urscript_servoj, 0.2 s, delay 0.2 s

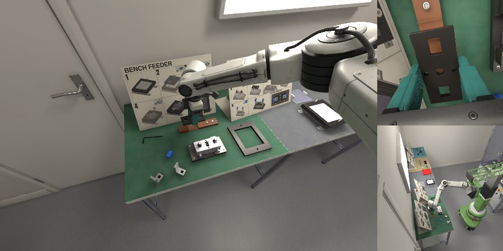R joints 34 91 -116 85 94 -64 -35, 926 -19 82, 0 0 -100, -100 9 0, 50. Torso joints 517. Base. Head -22 50. Camera 514 167 573, 59 -23 -77, -37 -93 0
servoj([0.5946, 1.5924, -2.0306, 1.4864, 1.6362, -1.1128, -0.6128])
rq_move(120)
set_torso([0.517])
set_base([0.000, 0.000, 0.0000])
set_head([-0.3772, 0.8812])

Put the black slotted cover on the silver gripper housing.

servoj([0.6804, 1.6891, -2.0446, 1.8335, 1.5703, -1.0823, -0.3605])
rq_move(147)
set_torso([0.515])
set_base([0.000, 0.000, 0.0001])
set_head([-0.3791, 0.8792])
